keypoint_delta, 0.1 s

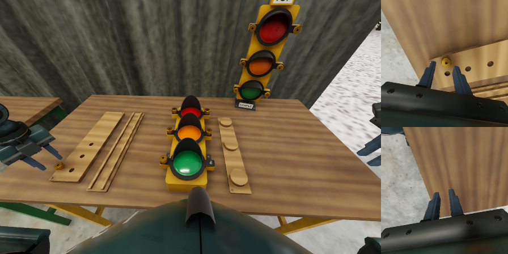R 462 284 184, 0 100 0, 6 0 100, 20. L -480 388 235, 1 100 0, 51 0 86, 37. Base. Head 3 44. Camera 1307, 0 69 72, 100 0 0

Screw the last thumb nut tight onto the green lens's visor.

R500500500 L501510503501499500501499500 E500500
